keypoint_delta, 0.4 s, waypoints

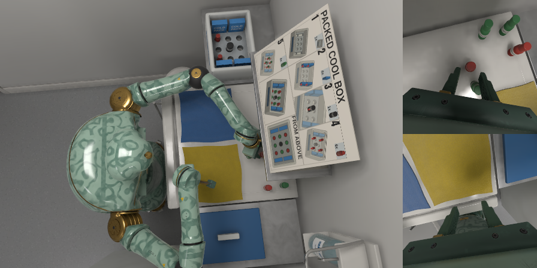R -48 1126 46, 0 100 0, 5 0 -100, 50. L 251 1203 178, 42 89 -19, -42 1 -91, 41. Base. Camera 1277, 0 98 21, 100 0 0

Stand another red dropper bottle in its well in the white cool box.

R500500500500500500500500500 L522519492500498497500499497 B500500500
